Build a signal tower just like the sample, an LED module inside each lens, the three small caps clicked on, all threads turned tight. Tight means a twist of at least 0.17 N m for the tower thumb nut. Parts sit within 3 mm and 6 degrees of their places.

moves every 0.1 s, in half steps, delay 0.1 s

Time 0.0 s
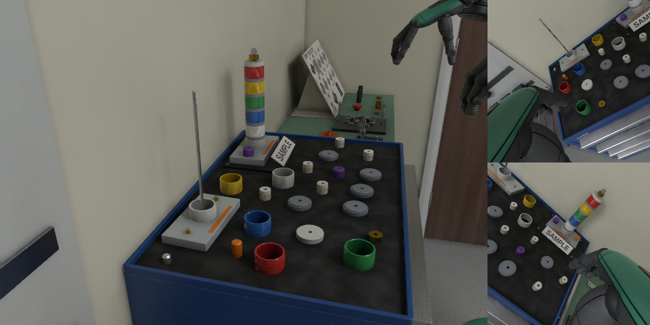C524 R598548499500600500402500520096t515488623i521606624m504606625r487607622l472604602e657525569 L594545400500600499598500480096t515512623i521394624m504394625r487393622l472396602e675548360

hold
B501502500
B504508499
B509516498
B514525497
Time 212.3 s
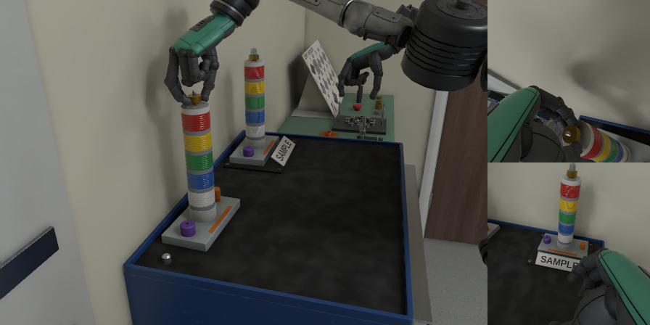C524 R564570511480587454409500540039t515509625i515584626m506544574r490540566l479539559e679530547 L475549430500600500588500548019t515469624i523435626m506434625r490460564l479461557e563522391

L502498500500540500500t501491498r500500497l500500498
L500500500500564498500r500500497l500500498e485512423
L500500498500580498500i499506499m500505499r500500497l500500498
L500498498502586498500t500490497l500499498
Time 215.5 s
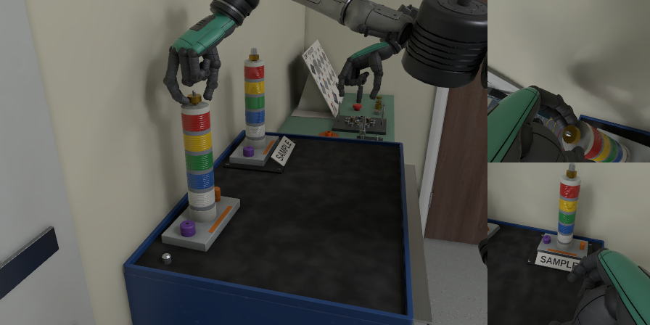C524 R564570512479587454409500540039t515509625i515584626m506544574r490540566l479539559e679530547 L475548430499600500587500550030t515475624i524430625m506430625r490459565l478460558e563522391

hold
Lt500499500i500503500m500502500l501501501
Lt500496500i500505500m500505500
L502500502i500505500
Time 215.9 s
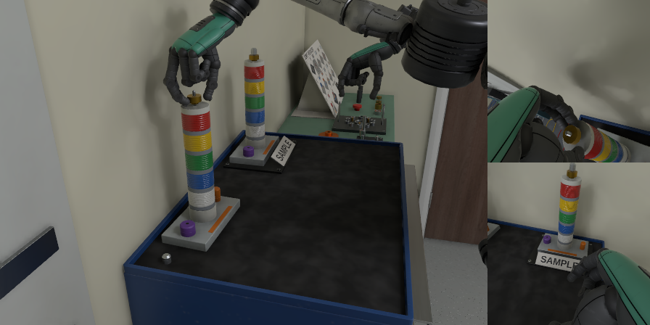C524 R564570511479587454409500540039t515509625i515584626m506544574r490540566l479539559e679530547 L475548430500600500587500549028t515475624i524432625m506432625r490460566l479461559e563522391

L502500500500502500500i500506500m500502500
L502500500500504500500t499497501i499501500m500500499
hold
Lt500496500
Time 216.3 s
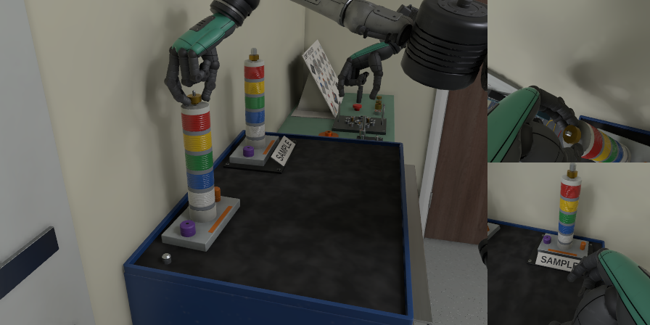C524 R564570511480587454409500540039t515509625i515584626m506544574r490540566l479539559e679530547 L475548429499600500588500548022t515471625i524435626m506433625r490460566l479461559e563522390

Lt500497499i500505499m500503500
Lt501492497i499508498m500506499r500499498l500500498
L500500500500502500500t501487495i499511497m500509497r500500497
L500498500500514500500t501486495i498511497r500500497l501500497
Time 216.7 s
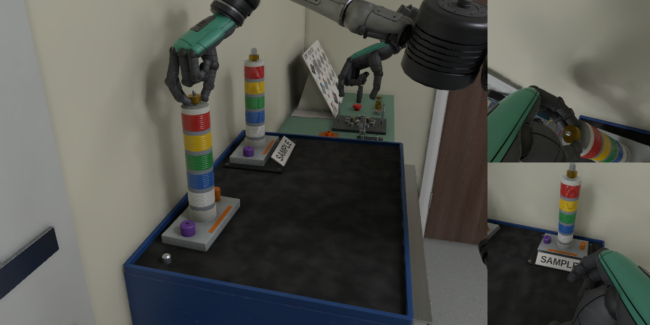C524 R564570511480587454409500540039t515509625i515584626m506544574r490540566l479539559e679530547 L475549430500600500588500548018t515468624i524435626m506434625r490460565l479461558e562522390

L502498500500532500500t501486495m499508497r500500497
L500498500500554498500r500500497l501499498
L500498498500572498500r500500497l500500498
L502498498500562500500r500500497l500500498
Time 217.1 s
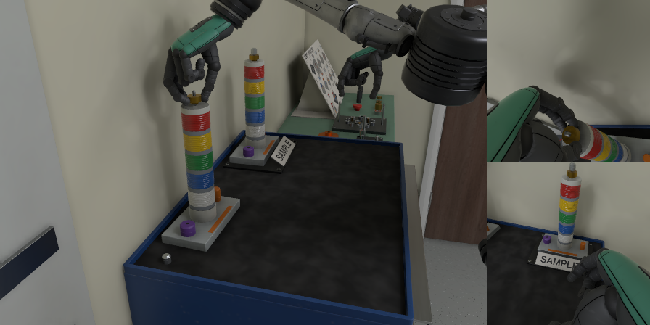C524 R564570511479587454409500540039t515509625i515584626m506544574r490540566l479539559e679530547 L475549429500600499598500519017t515468623i523437626m505435625r490460561l479460555e560524381

L500498498502542500500
L500498500502530500500i499510497m501506498r500499497l500499498
L500498500500528500500e501502480
L500498500500528500500
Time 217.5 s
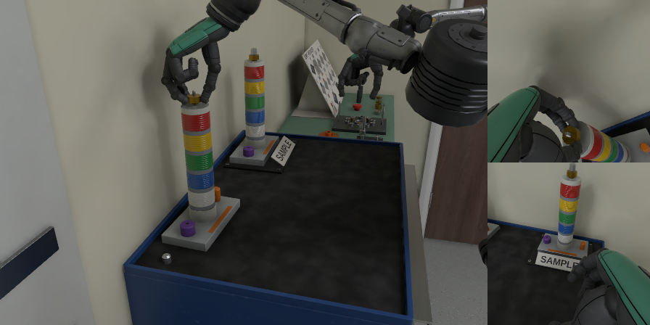C524 R564570511479587454409500540039t515509625i515584626m506544574r490540566l479539559e679530547 L475549429499600500599501487017t515468624i524437625m506436625r490460558l479460553e559527372

L500498498500530498500r499499499l500499499
L500500498500550498500
L500500498500570498500
L500500498502560500500i498508498r500498499
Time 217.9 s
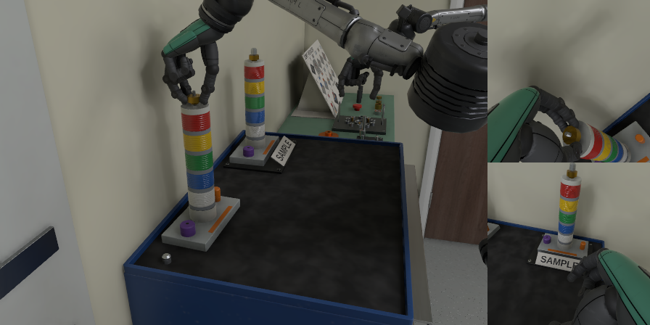C524 R564570511480587454409500540039t515509625i515584626m506544574r490540566l479539559e679530547 L475548429500600500589500455017t515469624i524438625m507436625r490459557l478459551e559528369

L500500498502540500500
L500500498500528500500
L500500500498526500500
L500500500500526500500
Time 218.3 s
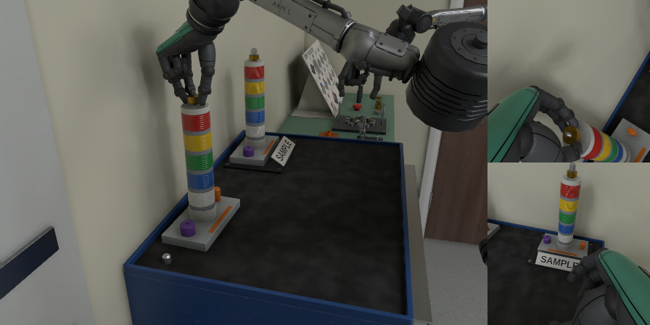C524 R564570511479587454409500540039t515509625i515584626m506544574r490540566l479539559e679530547 L475548429500600500572500430017t515469624i523437626m507436625r490457556l478459551e559528371

L500500498500526500500
L500500498500522498500
L500500498498512498500
hold
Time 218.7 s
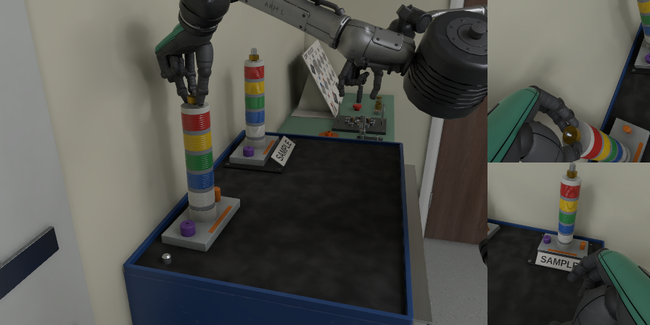C524 R564570511479587454409500540039t515509625i515584626m506544574r490540566l479539559e679530547 L475548429500600501559500419017t515469624i523437626m507436625r490457556l478459551e559526376

hold
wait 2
L500500498500494500500t501490497i499506498m500504498
L500500498500488500500t500498500i500501500m500501500
L500500498500480500500t500501500i500499500m500499500
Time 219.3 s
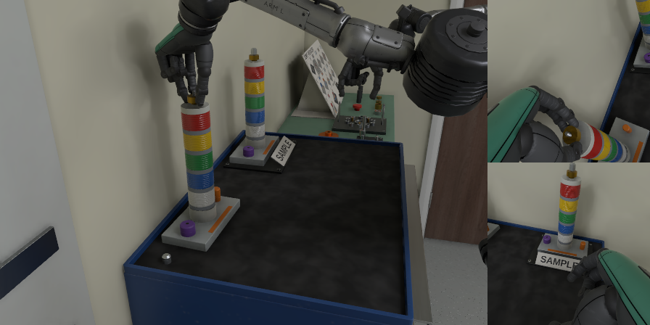C524 R564570512479587454409500540039t515509625i515584626m506544574r490540566l479539559e679530547 L475548429500600500560500420017t515469624i523437626m507436625r490457556l478459551e559526376

L500500498500468500500t500501500i500498500m500499500
L500500500500446502500t500502500i500498500m500498500e499504462
L500498502500426502500t500502500i500498500m500497500
L502498502502416502500t501504500i499496500m500497500
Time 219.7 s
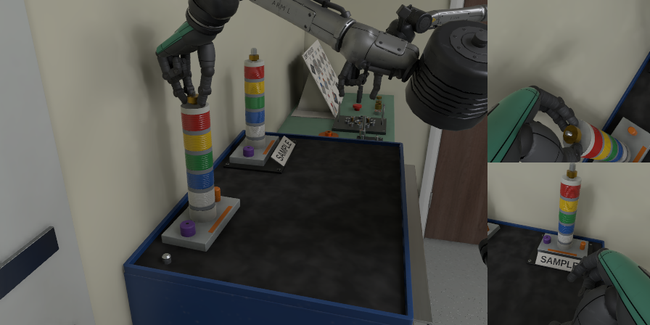C524 R564570511480587454409500540039t515509625i515584626m506544574r490540566l479539559e679530547 L475548429500600500579500438022t515471624i524434626m507434625r490457556l478459551e559528370

L503498504502414502500
L501498506500414500500t500502500i500497500r500501502l500501503
L501498504500414500500t500501500m500499500r500502506
L503498504500418502500t500501500r500501504l501503504
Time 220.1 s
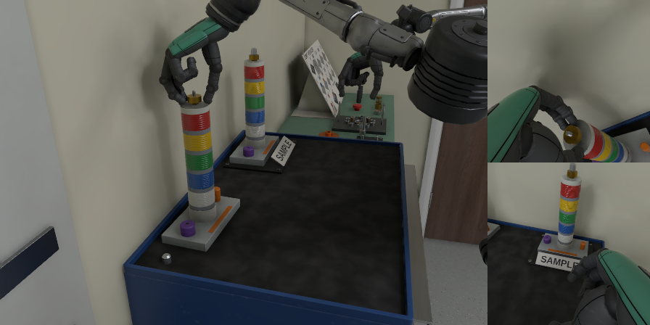C524 R564570511480587454409500540039t515509625i515584626m506544574r490540566l479539559e679530547 L475549429500600500600500497029t515475624i523430626m507431625r490457556l478459552e559526373

L503500504500422500500i500500499r500503504l501501505
L502498502498448500500r500502504
L504498501498480500500t500501500
Ll500500502
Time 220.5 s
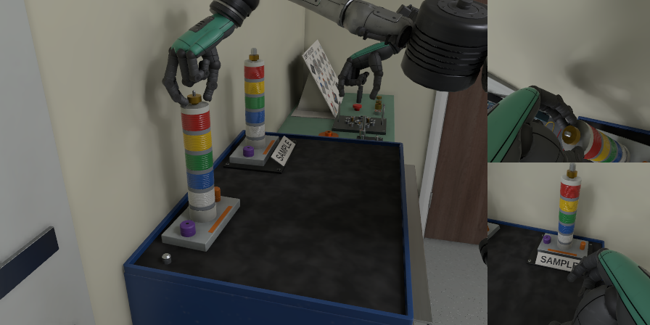C524 R564570512480587454409500540039t515509625i515584626m506544574r490540566l479539559e679530547 L475548430499600500587501549030t515475624i523430625m507430625r490461564l479461558e563522391

Lr500499502
hold
hold
Lt500497500i500503500m500504500
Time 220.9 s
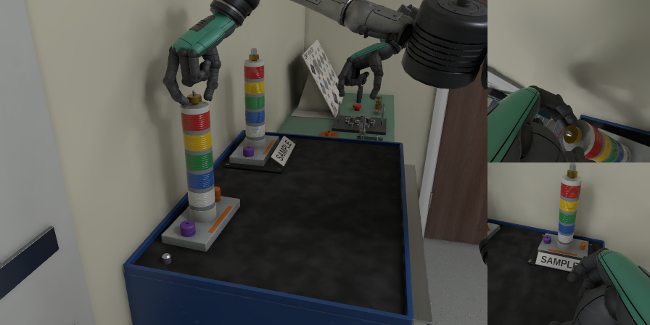C524 R564570511480587454409500540039t515509625i515584626m506544574r490540566l479539559e679530547 L475548429499600500587501549031t515476624i523430625m507430625r490460566l478461560e563522391

L503500504i500509500
L502500502500502500500t500497500i500504500m500505500
L500500500500504500500t500497500i500499500m499500500
Lm500499500
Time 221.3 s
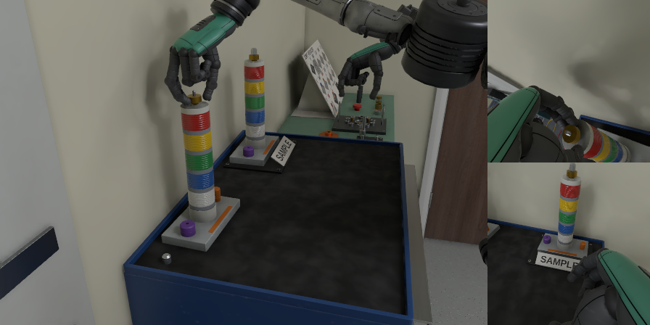C524 R564570511480587454409500540039t515509625i515584626m506544574r490540566l479539559e679530547 L475548430499600500587501549025t515473624i524434626m507433626r490460566l479461560e563522391

Lt500497501i500499500m500499500
Lt500497501
Lt500499500m500501500
Lt500497499i500502500m500503499l500500499
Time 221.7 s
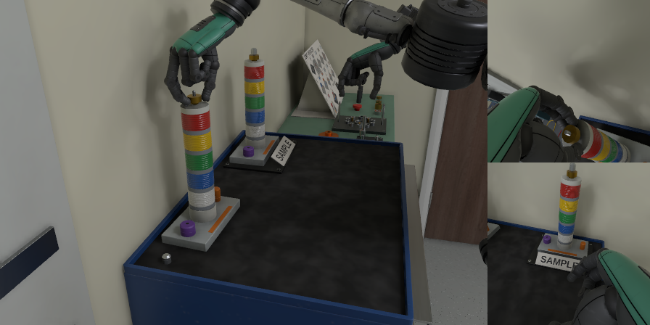C524 R564570511479587454409500540039t515509625i515584626m506544574r490540566l479539559e679530547 L475548430499600500588501548022t516469625i524433625m506432626r490460566l479461560e563522390

Lt500492497i499505499m500506498r500500497l501500497
Lt501486495i499508498m500508497
L502498498m499508497r500500497l501499497
Lt501486496i499507498m499509497r500500497l501500498
Lr500500497l500500498
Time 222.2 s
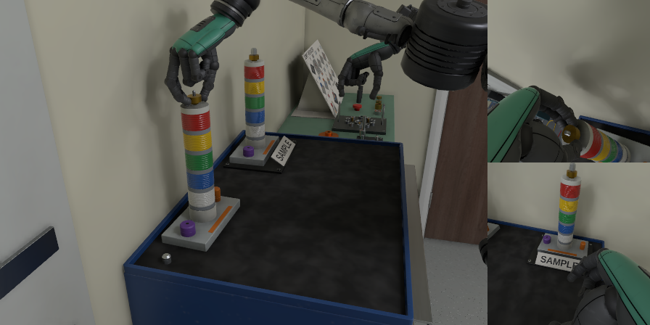C524 R564570512480587454409500540039t515509625i515584626m506544574r490540566l479539559e679530547 L475549430499600500588501548018t516467623i524435625m506433625r490460562l479460556e562522390

Lr500500497l500500498
Lr500500497l500500498
L502498498500510500500
L499498496500524498500t500487495r500499498l500499498
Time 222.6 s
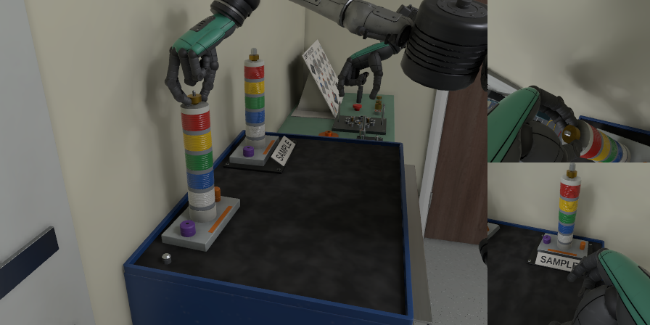C524 R564570512480587454409500540039t515509625i515584626m506544574r490540566l479539559e679530547 L475549430499600500588501547017t516467624i523435625m506434625r490460559l479460554e562522390

L499498496500544498500
L499500496500566500500e483516422
L499500496502582500500r499499499l500499499
L499500494502586498500
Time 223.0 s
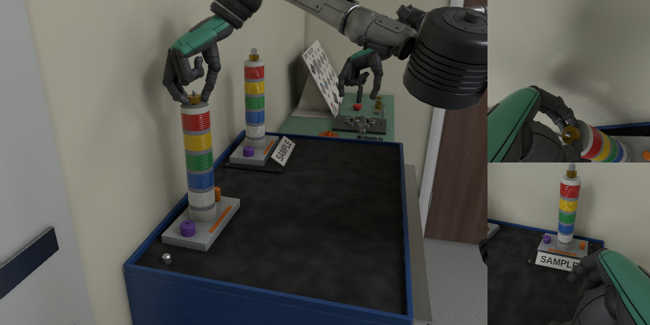C524 R564570512479587454409500540039t515509625i515584626m506544574r490540566l479539559e679530547 L475549429500600499600500509017t517467623i523436625m506435625r490459557l479459552e560525378

L497500494500586498500
L497500496500588500500t498486496m500507498r500498499
L497500496502586500500
L497500494502582498500
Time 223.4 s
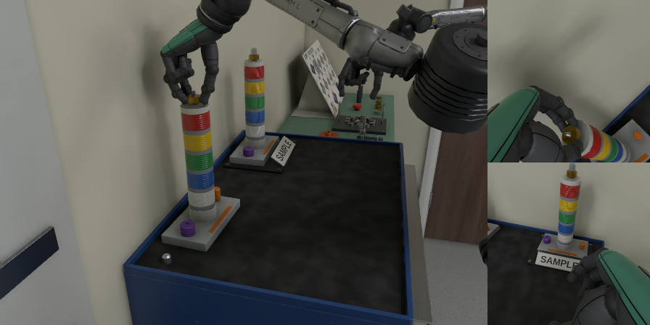C524 R564570512479587454409500540039t515509625i515584626m506544574r490540566l479539559e679530547 L475548429500600499585500447017t517467624i523436625m506435625r490458556l478458551e559528369

L495500497500568500500t497486495
L497500496500536500500
hold
hold
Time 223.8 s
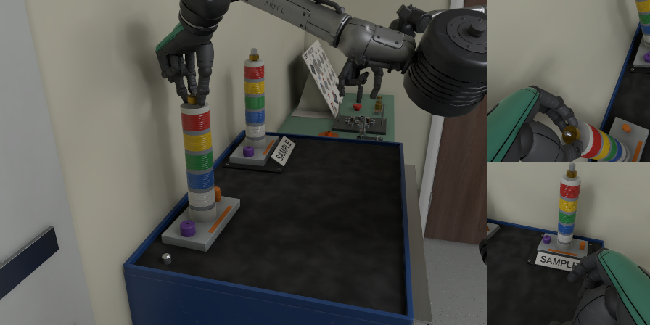C524 R564570512479587454409500540039t515509625i515584626m506544574r490540566l479539559e679530547 L475548429500600500559500419017t517467624i523436625m506435625r490457556l478458551e559526376

L495500497500494500500t497488496i500505499m501506498
L496500499500488502500t498495499i500502500m500502499
L498500498500478502500t500501500i499500500m499500500
L498502498502466500500i499499500m499499500e498510468
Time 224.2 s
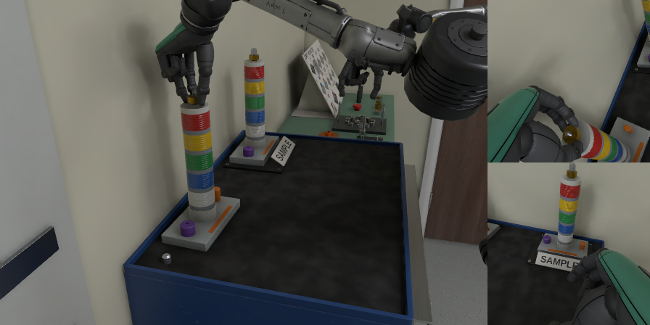C524 R564570512479587454409500540039t515509625i515584626m506544574r490540566l479539559e679530547 L475548429500600500563500423018t517468624i524436625m506435625r490457556l478458551e559527375

L498500498502446500500t500501500i500498500m500498500
L500500500500426500500t500501500i500498500m500497500
L502500502500416502500t500503500i500497500m500496500
L501498504500414502500i500497500m500498500
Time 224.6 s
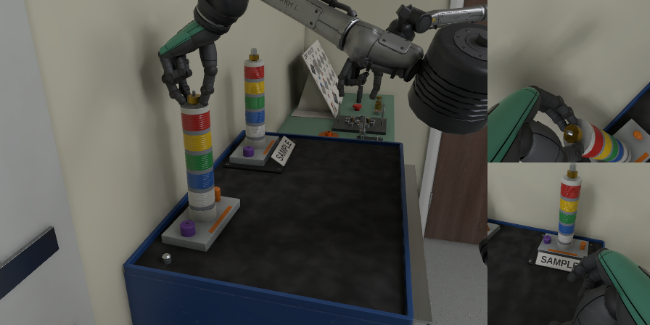C524 R564570511480587454409500540039t515509625i515584626m506544574r490540566l479539559e679530547 L475549428500600500591500458023t517471624i523433625m505432625r490457556l478458551e559528369

L501498504500414500500i500499500e504478544
L503500504500416500500t499503500r500500503l500501503
L503498504498416502500m501500500r500501504
L500500502498422500500r500504505l501503504
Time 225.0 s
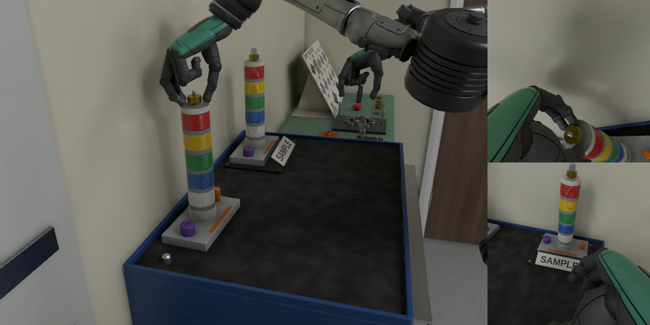C524 R564570511480587454409500540039t515509625i515584626m506544574r490540566l479539559e679530547 L475549429500600501596500529029t516474624i523431625m506430625r490457559l478459553e560524381

L502498502498450500500t499502500i500499500r500502505l501501504
L504500501498480500500r500500504l501501504
Lr500499503
L500500498r500500502l500500502
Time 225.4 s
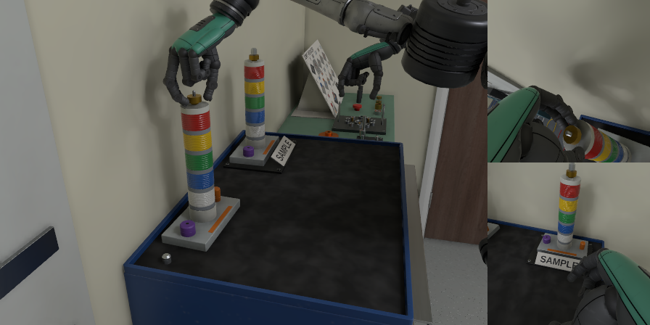C524 R564570512480587454409500540039t515509625i515584626m506544574r490540566l479539559e679530547 L475548429499600500587501550031t516476624i523430625m506430625r490459564l479461558e563522391

hold
Lr500501501
hold
Lr500500501
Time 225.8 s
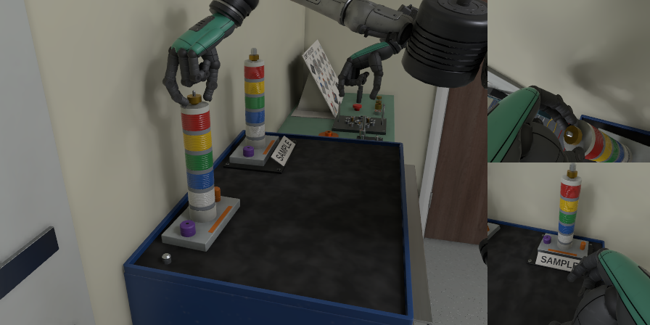C524 R564570511479587454409500540039t515509625i515584626m506544574r490540566l479539559e679530547 L475548429500600500587501550031t515476624i523430625m506430625r490460566l479461559e563521391

hold
L502500500
hold
hold
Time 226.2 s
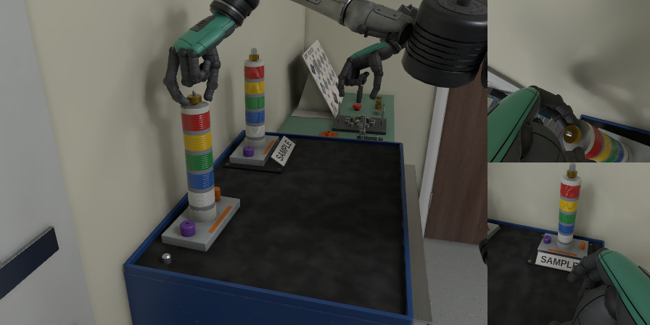C524 R564570511479587454409500540039t515509625i515584626m506544574r490540566l479539559e679530547 L475549429500600500587501550031t515476624i523430625m506430625r490460566l479461559e563522391

Lt500498500i500502500m500502500
L500498502t500496500i500504500m500505500
L500498502500502500500i500504500m500505500
L500500502500504500500t499496500i500504500m500505500
Lt499496500i500505500m500500499
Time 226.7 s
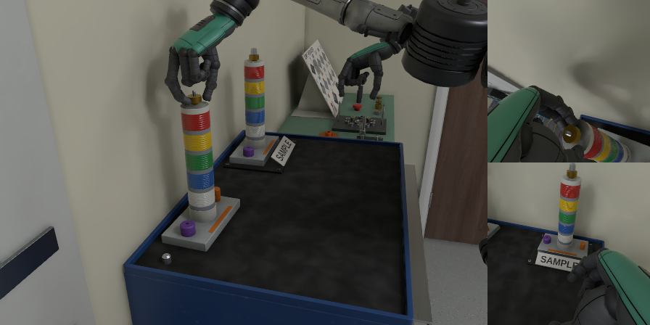C524 R564570511479587454409500540039t515509625i515584626m506544574r490540566l479539559e679530547 L475548430500600500587501549025t516473624i523433625m506433626r490460566l479461559e563521392

L502500500502502500500i500505500
Lt500501500i500501500m500502500
Lt501495499i499503499m500506499r500500499
L502498502500502500500t501489497i499506498m500508498r500500497l501500497
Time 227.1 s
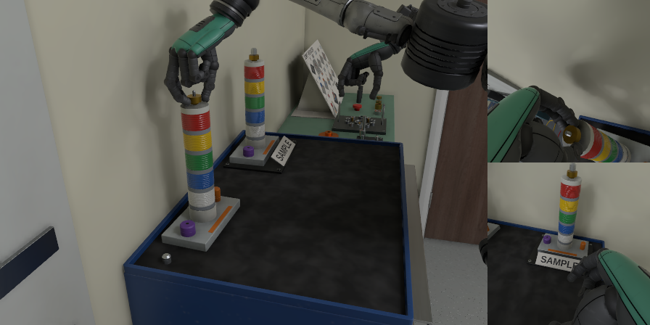C524 R564570511480587454409500540039t515509625i515584626m506544574r490540566l479539559e679530547 L475549429500600500588500548021t515470624i524435626m506434625r490460566l479461559e562522390

L502498502500516500500t502485495i499509497m500509496
L502498500500534500500m499509496r500500497
L500498500500556500500t501490497i499507498m499508497r500500497l501500498e484512428
L500500498500576498500t500492498i499505498m500506498r500500497l500500498
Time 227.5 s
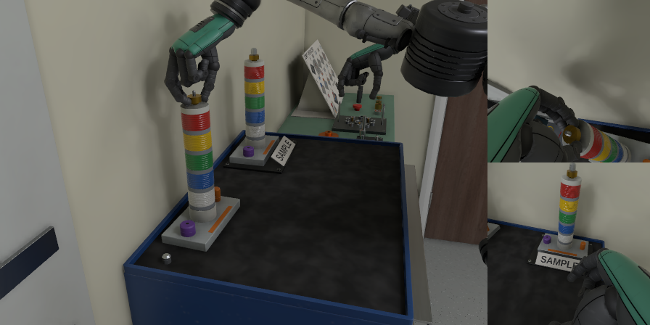C524 R564570511480587454408500540039t515509625i515584626m506544574r490540566l479539559e679530547 L475549429500600500593500536017t516468624i524436625m506436625r490460563l479461557e561523384

L502498498500584498500r500500497l500500498
L500498498500586498500t500490497i499506498m500506498r500500497l500500498
L500500498502586498500t500488496i499507498m500507497l500499498
L500500498502586500500t500486495m500508497r500499498l500499498
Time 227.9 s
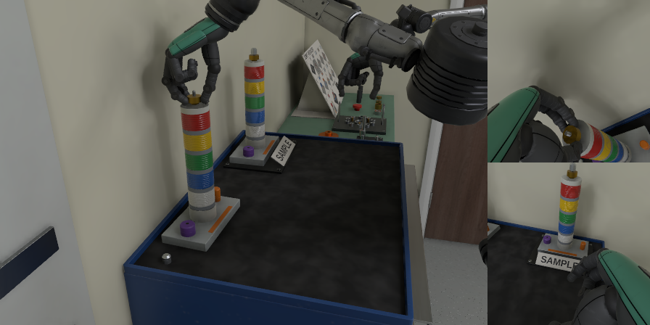C524 R564570511479587454409500540039t515509625i515584626m506544574r490540566l479539559e679530547 L475549429500600499597500477017t516469624i524437625m506436625r490460559l479461554e559527371

L500500498500582500500
L498500498500576498500r500499498l500499499
L500500498500552498500r499499499
L500500498500522500500
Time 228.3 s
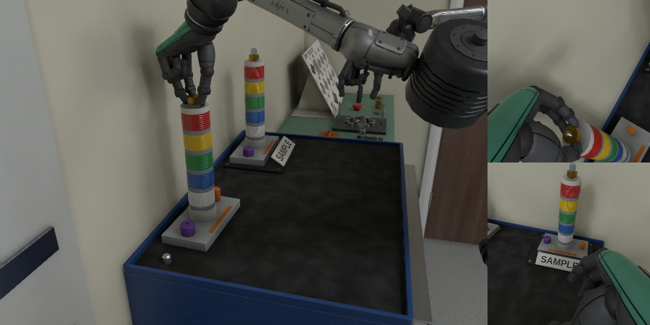C524 R564570511479587454409500540039t515509625i515584626m506544574r490540566l479539559e679530547 L475549429501600500566500425017t516469623i524437625m506437625r490459557l479460552e559527374

L500500498t500487496m500507497r500499499l500499499
Lt499491498i499504499m500504499
Lr500498499
hold
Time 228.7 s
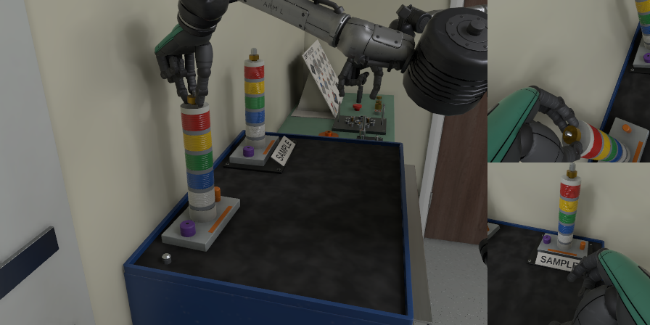C524 R564570511479587454409500540039t515509625i515584626m506544574r490540566l479539559e679530547 L475548429500600500558500419017t516469624i524437625m506436625r490458556l478458551e559526377

Lt499494498i499503499m500503498r500499500
L500500498500494500500t500499500i500501500m500501500r500501500
L500500498500486502500t500501500i500499500m500499500
L500500498500478502500t500501500i500499500m500499500
L500500500500464500500t500502500i500498500m500498500e498506472
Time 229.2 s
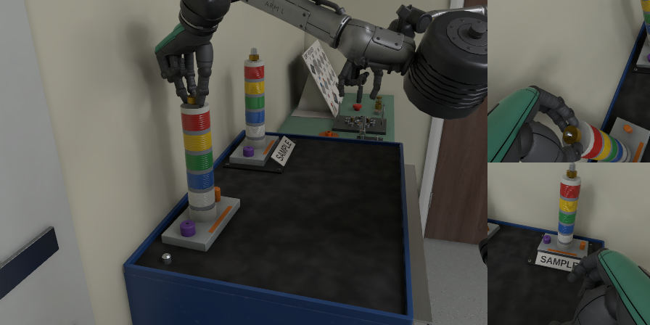C524 R564570512479587454409500540039t515509625i515584626m506544574r490540566l479539559e679530547 L475548429500600500564500423020t516470624i524435625m506435625r490458556l478458551e559528373

L500498500500440500500t500502500i500498500m500498500
L502498502500422502500t500503500i500496500m500497500
L503498504502416502500i500497500m500497500r500500501l500500501
L502498502502416502500t500503500r500502503l500501501
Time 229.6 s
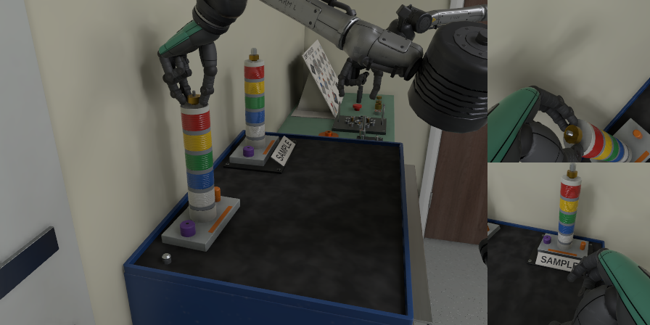C524 R564570511480587454409500540039t515509625i515584626m506544574r490540566l479539559e679530547 L475549429500600500589500454025t515472624i524433625m506433625r490458556l478458551e559528369

L503498504500416500500r500502506l501502505e504474544
L501498504500416500500t500502500r500501504l501503505
L501496504500418500500l501501505
L501498504500426500500r500500502l500500504
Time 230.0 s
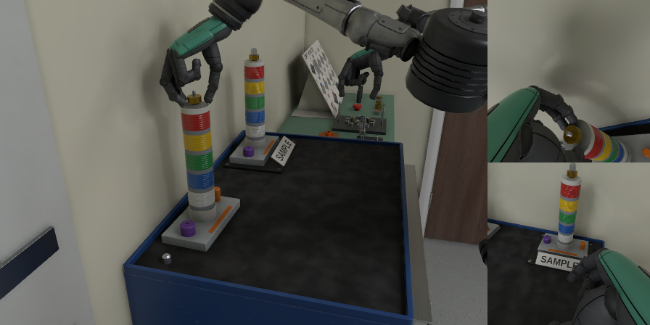C524 R564570511480587454409500540039t515509625i515584626m506544574r490540566l479539559e679530547 L475548429500600501597500523030t515475624i524431625m506431625r490460561l479461556e560523382

L502500502498454500500
L504500499498482500500r500500502
L502500498r500500502
Lr500500502
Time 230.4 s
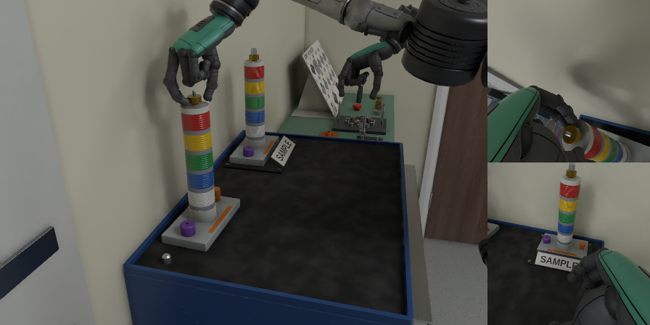C524 R564570512479587454409500540039t515509625i515584626m506544574r490540566l479539559e679530547 L475548430500600500587500550030t515476624i524431625m506431625r490460563l478461559e563521391

Lt500498500i500502500m500503500r500500502
Lt500496500i500505500m500505500
Lm500505500
L502498502500502500500t500497500i500505500m500505500
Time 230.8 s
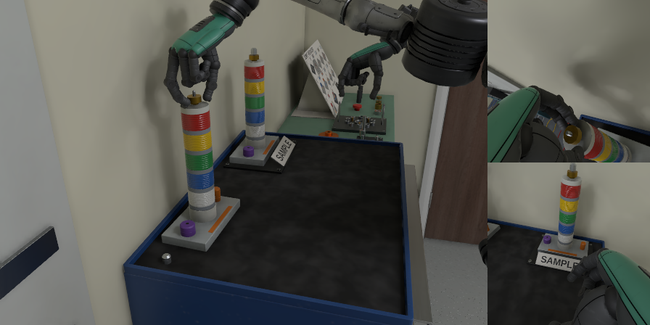C524 R564570511479587454409500540039t515509625i515584626m506544574r490540566l479539559e679530547 L475549429500600500587500550026t515474624i524433625m506433625r490460566l478461559e563521391

L502498500500504500500t500497500i500502500m500500499
L502500500500504500500t500497500i499500500m500500499
L502500502t500497501
Lt500498499i499504499m500503499
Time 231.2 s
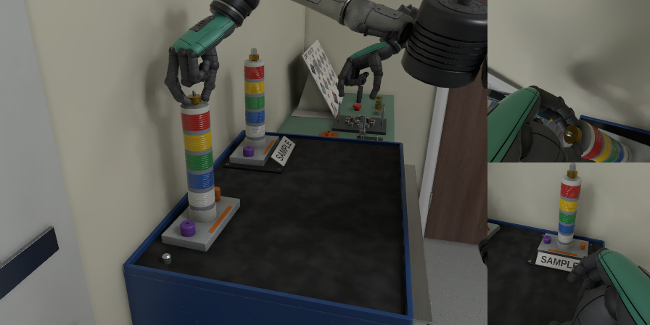C524 R564570511480587454409500540039t515509625i515584626m506544574r490540566l479539559e679530547 L475548429500600500588500548021t515470624i524434626m506434625r490460566l478461559e563521390

Lt500492497i499508498m500506498r500500498l501500499
L500500500500502500500t501487495i499510497m500509497r500500497l501500497
L500498500500516500500t501486496i499510497m500509497
L502498500500534500500r500500497l500500498
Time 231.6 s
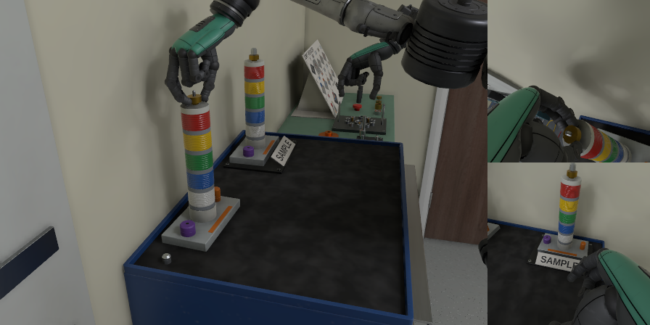C524 R564570511480587454409500540039t515509625i515584626m506544574r490540566l479539559e679530547 L475549429500600500589501546018t515468623i524436625m506436625r490460563l479461557e562522388

L502498500500556498500r500500497l500500498
L500500500502576498500l500500498
L500500498502586498500m499508497r500500497l501499498e492514424
L500500498500586498500
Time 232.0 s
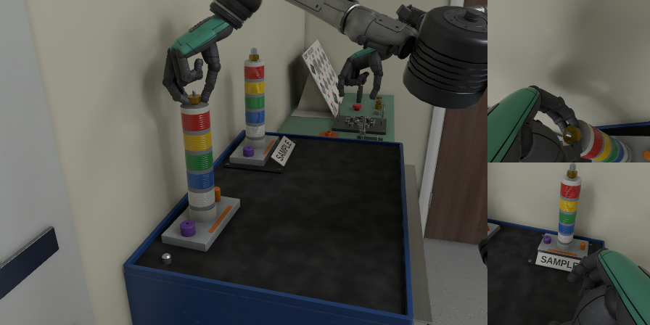C524 R564570511480587454409500540039t515509625i515584626m506544574r490540566l479539559e679530547 L475549429500600500600500509017t515469624i524437625m507436625r490460560l479460555e559525376

L500500498500586500500r500499497l500499498
L500500498502584500500
L500500498502580498500
L498500498500576498500r499499499l500499499
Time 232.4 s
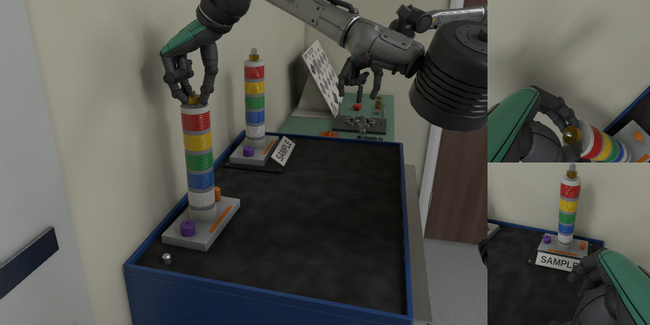C524 R564570511479587454409500540039t515509625i515584626m506544574r490540566l479539559e679530547 L475548429500600500585500447017t515469624i524437625m506437625r491459557l479459552e559528368

L498500498500554500500
hold
L500500498498504500500i498507498m500505498r500498499l500500499
Lt500490497i499505499m500503499
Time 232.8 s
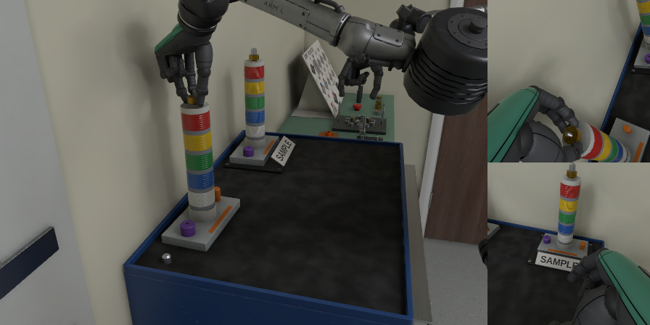C524 R564570512479587454409500540039t515509625i515584626m506544574r490540566l479539559e679530547 L475548429500600501559501419017t516469624i524437625m506437625r490458557l478458552e559525376

L500500498500500500500
hold
Lt500492498
L500500498500496500500t500496499i499503499m500502499
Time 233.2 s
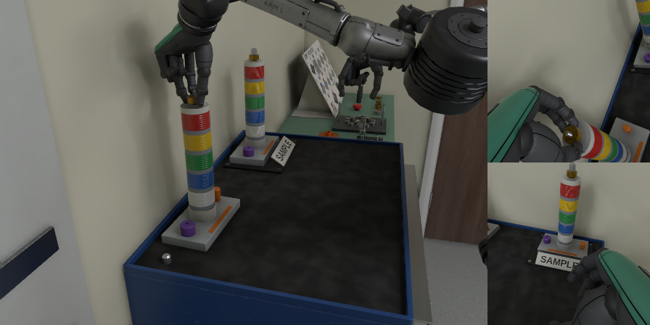C524 R564570511479587454409500540039t515509625i515584626m506544574r490540566l479539559e679530547 L475548429500600500558500419018t516469624i524436625m506436625r490457556l478458551e559525376

L500500498500490500500t500501500i500499500m500499500
L502500500500482500500t500501500
L502500500500472500500t500502500i500498500m500498500
L500500500500452500500t500502500i500498500m500498500
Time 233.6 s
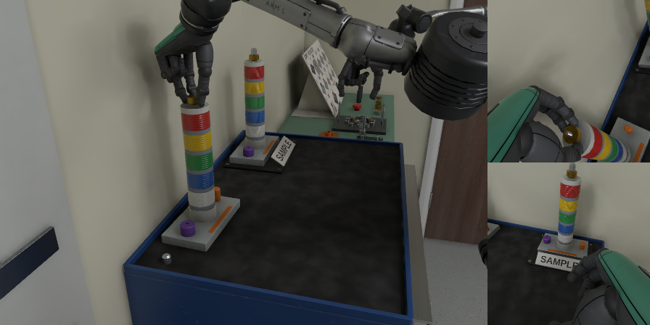C524 R564570512479587454409500540039t515509625i515584626m506544574r490540566l479539559e679530547 L475548429500600500564500424021t516470624i524435626m506435625r490457556l478458551e559527373

L500500502500432502500t500504500i500496500m500496500
L502498502500420502500m500497500e500494488
L502498502500414502500t500503500r500502502l500501502
L501498504500414502500r500502504l500501504
